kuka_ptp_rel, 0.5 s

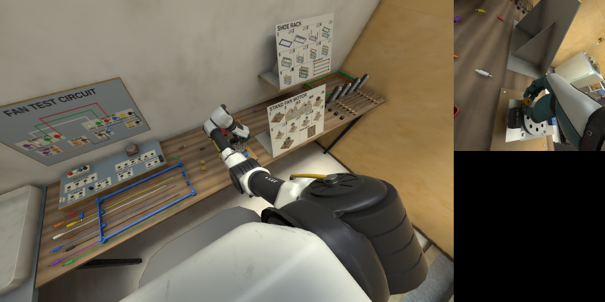R joints 33 3 54 -32 -101 108, 490 -366 891, -1 0 -100, -39 -92 1, 14, tips 14 33 123, 24 61 125, 6 61 124, -10 41 57, -21 41 52. Torso joints 459. Base. Head -29 55. Camera 55 -37 1553, 50 -28 -82, -49 -87 0

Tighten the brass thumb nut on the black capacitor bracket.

PTP_REL {A1 -10.62, A2 0.73, A3 16.64, A4 -0.54, A5 11.58, A6 -25.74}
GRIP(20.2)
SET_thumb({thumb_x -0.9, thumb_y -12.0, thumb_z 1.7})
SET_index({index_x 0.7, index_y 7.4, index_z 1.2})
SET_middle({middle_x -0.1, middle_y 5.1, middle_z 0.9})
SET_ring({ring_x 0.9, ring_y -0.6, ring_z 1.5})
